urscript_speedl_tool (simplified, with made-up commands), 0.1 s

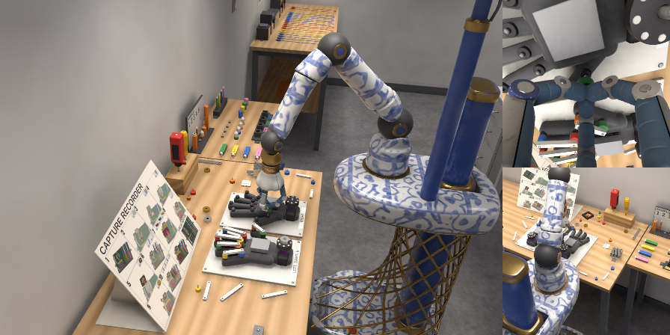R 82 933 1224, 0 100 -1, 56 0 -83, 0, tips 0 -7 132, 6 4 132, -7 4 132. Base. Camera 1013, 1 54 84, 100 -3 0

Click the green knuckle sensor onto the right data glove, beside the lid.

speedl(in_tool([0.010, 0.004, 0.046, 0.00, 0.00, 0.00]), a=5)
rq_move(246)
set_thumb([0.000, 0.000, 0.000])
set_index([0.000, 0.000, 0.000])
set_middle([0.000, 0.000, 0.000])
set_base([0.000, 0.000, 0.00])
